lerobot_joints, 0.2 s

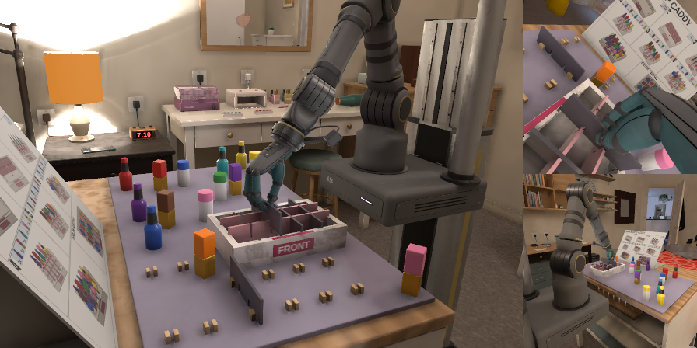R joints -23 16 7 115 -49 19 70, 479 211 86, 0 6 -100, 100 7 1, 0, tips 12 33 104, 18 46 104, 4 45 104. Torso joints 471. Base. Camera 767 843 377, -38 -87 -32, -92 39 2
{"j1.pos": -23.0, "j2.pos": 16.5, "j3.pos": 7.1, "j4.pos": 115.2, "j5.pos": -49.4, "j6.pos": 18.9, "j7.pos": 69.6, "grip.pos": 0, "thumb_x.pos": 12.3, "thumb_y.pos": 33.4, "thumb_z.pos": 104.4, "index_x.pos": 18.0, "index_y.pos": 45.5, "index_z.pos": 104.3, "middle_x.pos": 4.2, "middle_y.pos": 45.0, "middle_z.pos": 103.9, "t1.pos": 471.0, "forward.pos": 0.0, "left.pos": 0.0, "turn_left.pos": 0.0}

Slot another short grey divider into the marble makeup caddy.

{"j1.pos": -24.6, "j2.pos": 16.3, "j3.pos": 6.3, "j4.pos": 115.7, "j5.pos": -51.4, "j6.pos": 20.1, "j7.pos": 71.5, "grip.pos": 0, "thumb_x.pos": 11.8, "thumb_y.pos": 45.8, "thumb_z.pos": 99.7, "index_x.pos": 17.7, "index_y.pos": 39.3, "index_z.pos": 101.7, "middle_x.pos": 4.1, "middle_y.pos": 39.5, "middle_z.pos": 101.3, "t1.pos": 471.0, "forward.pos": 0.0, "left.pos": -0.2, "turn_left.pos": 0.0}
